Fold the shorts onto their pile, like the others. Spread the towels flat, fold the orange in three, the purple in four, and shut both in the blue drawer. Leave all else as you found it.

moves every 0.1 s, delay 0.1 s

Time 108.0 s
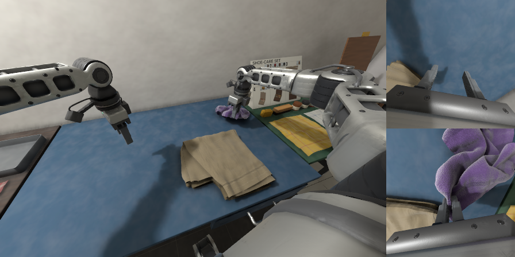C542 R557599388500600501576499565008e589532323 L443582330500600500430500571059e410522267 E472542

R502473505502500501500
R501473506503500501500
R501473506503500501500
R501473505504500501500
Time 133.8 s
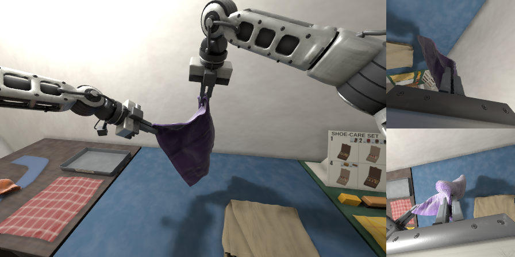C528 R512532359492592539599510496008e573506300 L466556358553568550486448584003e405492270 E498528

L489473502502500515500e512481491
L491471502502500514500e511484492
L492470502502500514500e509489494
L494472502502500513500e507493496
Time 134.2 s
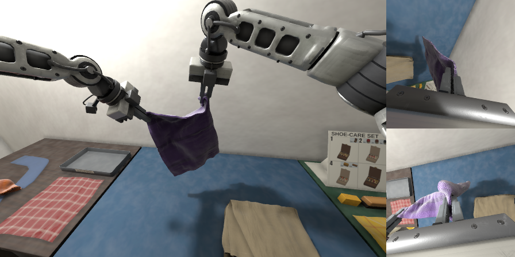C528 R512532359492592539599510496008e573506300 L462544358537577553498444583003e409486267 E498528

L495476502502500511500e506495498
L497481501501500508500e504497500
L498486501500501505500
L499494501500501503500
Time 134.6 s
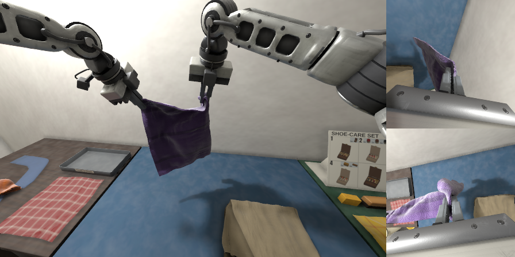C528 R512531359492592539599510496008e572506300 L460534359525580554506443582003e411484267 E498528

hold
L500500500
hold
hold
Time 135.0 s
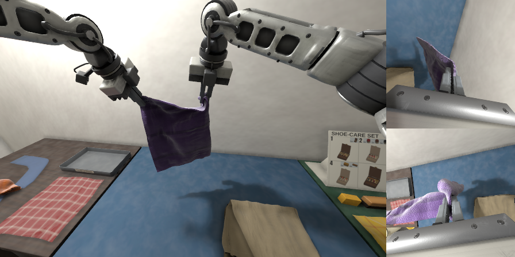C528 R512532359492592539599510496008e573506300 L460533359524581554507443582003e412484267 E498528

hold
hold
hold
hold
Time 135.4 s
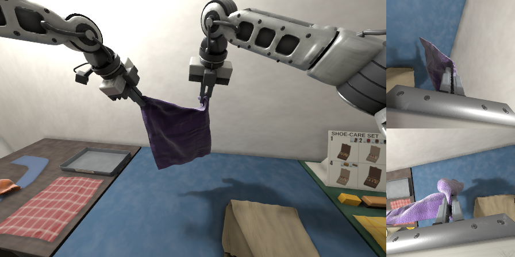C528 R512532359492592539599510496008e573506300 L460533359524581554507443582003e412484267 E498528

hold
hold
hold
hold
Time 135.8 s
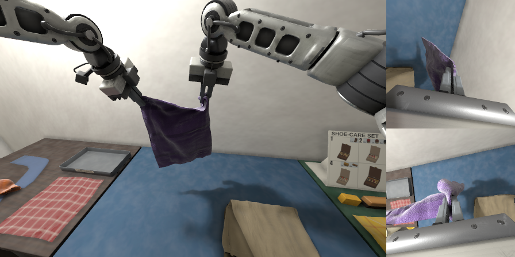C528 R512532359492592539599510496008e573506300 L460533359524581554507443582003e412484267 E498528

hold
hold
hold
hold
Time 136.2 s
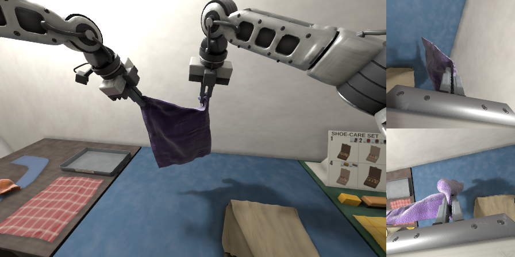C528 R512532359492592539599510496008e573506300 L460533359524581554507443582003e412484267 E498528

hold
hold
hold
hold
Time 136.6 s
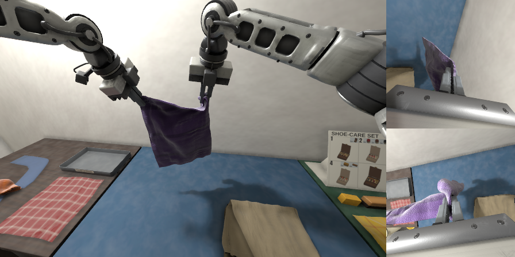C528 R512532359492592539599510496008e573506300 L460533359524581554507443582003e412484267 E498528

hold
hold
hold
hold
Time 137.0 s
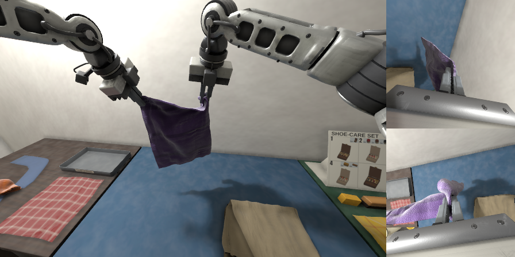C528 R512532359492592539599510496008e573506300 L460533359524581554507443582003e412484267 E498528

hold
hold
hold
R500500500500501500540
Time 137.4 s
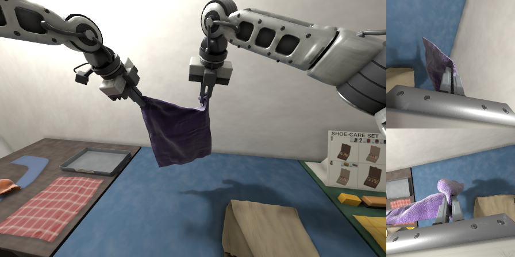C528 R512532359492592539599510496008e573506300 L460533359524581554507443582003e412484267 E498528

R500500500500501500540
R500500500500500500522
hold
hold
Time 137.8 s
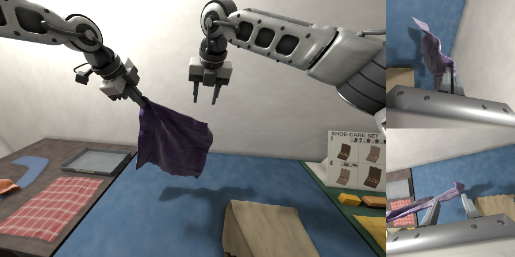C528 R512532359492592539599510496050e572506300 L460533359524581554507443582003e412484267 E498528

hold
hold
hold
hold
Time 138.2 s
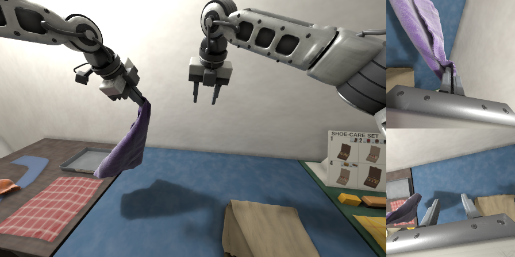C528 R512532359492592539599510496050e572506300 L460533359524581554507443582003e412484267 E498528

hold
hold
hold
hold
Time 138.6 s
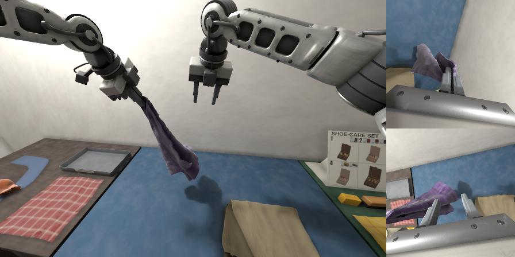C528 R512532359492592539599510496050e572506300 L460533359524581554507443582003e412484267 E498528

hold
R502497496501498502500
R505495491501497504500
R509494485502495506500
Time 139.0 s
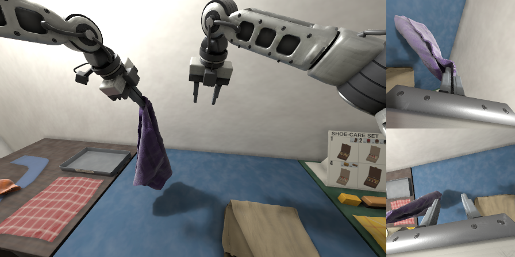C528 R513531358490591540599512498050e576506299 L460533359524581554507443582003e412484267 E498528

R511495483503492507500
R512499484504490508500 L501500500
R513505486504489508500 L502500500e498503502
R513513488506489507500 L504500500500500501500e498503503
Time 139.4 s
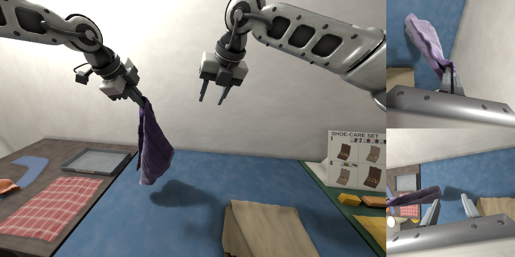C528 R517530351475587542597523511050e591511295 L460533359524581554507443582003e411484267 E498528

R513520490508489507500 L504500500500499502500e500502503
R513527492510489506500 L506500499e503500503
R513532493511489506500 L508500499501500502500e504499502
R511536494511489505500 L508499499501500503500e505499503
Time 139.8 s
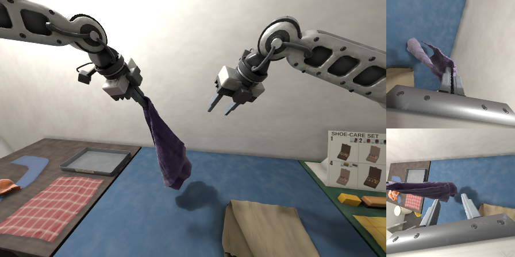C528 R523539347460578547591529530050e607523288 L462533359522581554508443582003e412484268 E498528

R509538495512490505500 L508499499500499503500e505499504
R507538495512490505500 L508499499500499503500e505499504
R505537494512491504497 L508499499e505500503
R502534494513491504500 L507500500501500502500e505500503
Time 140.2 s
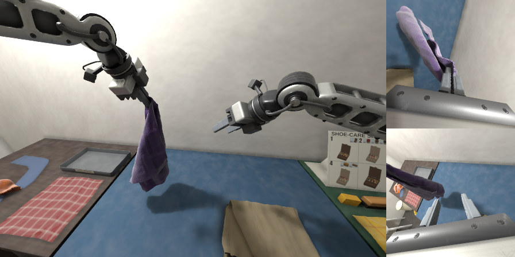C528 R527556345446566553583528548048e618535278 L466533359518582555509443582003e414484270 E498528

R499530495513491505500 L506499500501499502500e504501504
R498528495513492506500 L506499500500499502500e503501504
R497528495513493505500 L505500500500500502500e503501504
R496526495513493505500 L505499500501500502500e503501503
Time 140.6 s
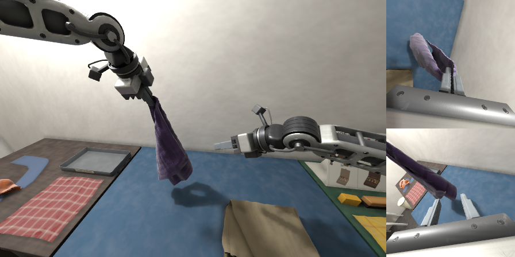C528 R527567343437552557575524562047e622541273 L468532359516582556509443582003e416484271 E498528

R496526495513493505500 L504500499501499503500e502502504
R497526495513493505500 L504499499e502502504
R496526494514494506500 L504499500500500502500e503501504
R494525495514495506500 L504499501500500502500
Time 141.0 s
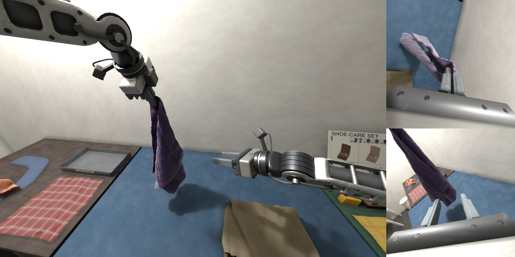C528 R525579341427536558566516573047e624549268 L470532358512582556511443581003e417485273 E498528

R493525494514495505500 L504499500500500502500
R494523495513496504500 L504499500500500502500
R495521496511497504500 L503499500501499502500
R496516498508498503500
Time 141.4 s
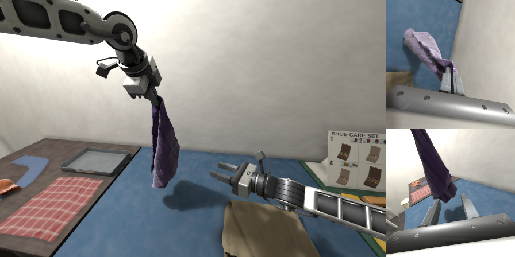C528 R522589338421518558560505580047e621566262 L472532359510582556512443581003e419485273 E498528

R497511498505499502500 L501500500
R498505499503499501500
hold
hold
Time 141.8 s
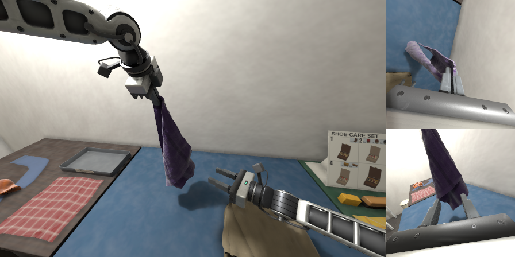C528 R521594338419510557558500582047e618573259 L473532359509582557512442581003e420484273 E498528

hold
hold
hold
hold
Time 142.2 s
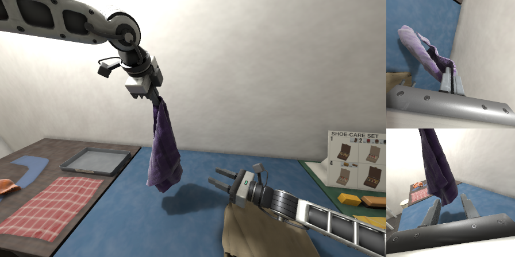C528 R521594338419510557558500582047e618573259 L473532359509582557512442581003e420484273 E498528

hold
hold
hold
hold
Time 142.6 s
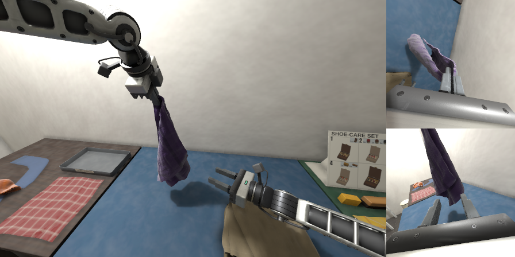C528 R521594338419510557558500582047e618573259 L473532359509582557512442581003e420484273 E498528

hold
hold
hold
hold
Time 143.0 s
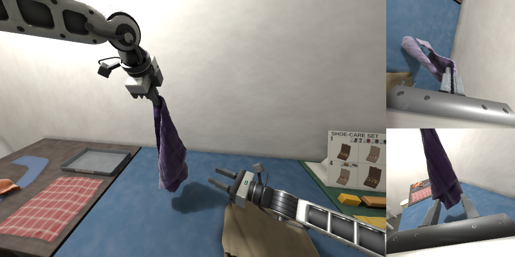C528 R521594338419510557558500582047e618573259 L473532359509582557512442581003e420484273 E498528

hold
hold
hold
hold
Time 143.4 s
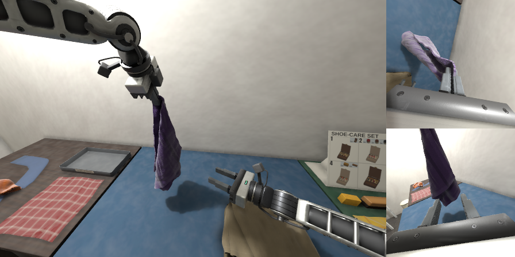C528 R521594338419510557558500582047e618573259 L473532359509582557512442581003e420484273 E498528

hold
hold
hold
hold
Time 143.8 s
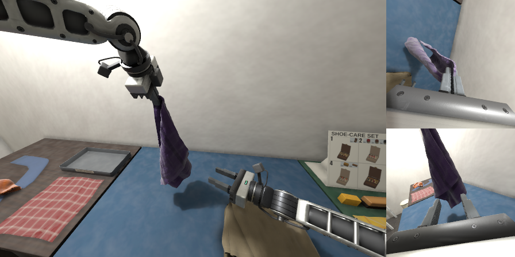C528 R521594338419510557558500582047e618573259 L473532359509582557512442581003e420484273 E498528

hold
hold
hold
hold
